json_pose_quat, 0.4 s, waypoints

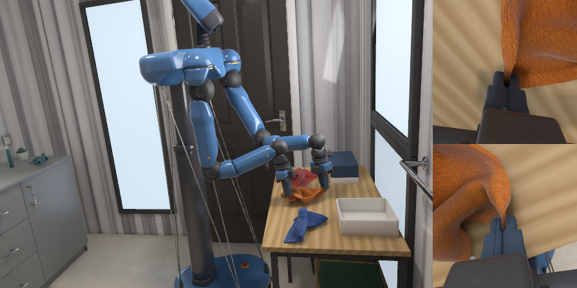R 407 -110 60, 13 2 -99, -18 -98 -4, 4. L 564 -12 60, 13 2 -99, -74 66 -8, 4. Base. Camera 639 -1604 712, -34 91 -25, 94 32 -11
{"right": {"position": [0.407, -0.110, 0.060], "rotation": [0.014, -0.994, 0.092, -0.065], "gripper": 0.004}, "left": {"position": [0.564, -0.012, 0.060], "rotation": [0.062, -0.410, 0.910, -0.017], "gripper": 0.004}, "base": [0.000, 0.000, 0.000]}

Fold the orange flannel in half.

{"right": {"position": [0.410, -0.113, 0.097], "rotation": [-0.001, -0.992, -0.031, -0.122]}, "left": {"position": [0.563, 0.005, 0.097], "rotation": [0.116, -0.418, 0.900, -0.042]}}
